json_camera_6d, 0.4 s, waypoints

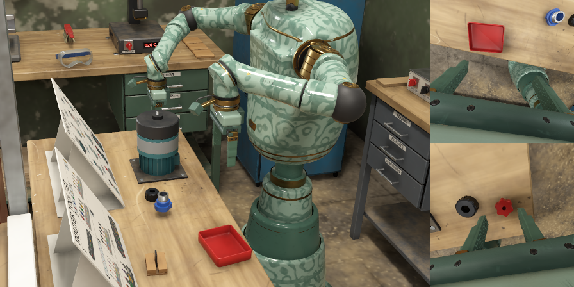R -210 -89 2204, -4 90 44, -29 -43 85, 52. L 22 18 1571, -3 90 44, -29 -43 85, 110. Base. Camera 979, 4 -89 -45
{"right": {"position": [-0.210, -0.089, 2.204], "rotation": [-0.956, 0.092, -0.278, -0.290, -0.432, 0.854], "gripper": 0.052}, "left": {"position": [0.022, 0.018, 1.571], "rotation": [-0.957, 0.101, -0.272, -0.289, -0.433, 0.854], "gripper": 0.110}, "base": [0.000, 0.000, 0.000]}

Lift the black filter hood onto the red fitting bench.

{"right": {"position": [-0.200, -0.160, 2.092], "rotation": [-0.957, 0.103, -0.272, -0.289, -0.434, 0.853], "gripper": 0.049}, "left": {"position": [0.022, 0.019, 1.571], "rotation": [-0.957, 0.101, -0.272, -0.289, -0.433, 0.854], "gripper": 0.110}, "base": [0.000, 0.000, 0.000]}
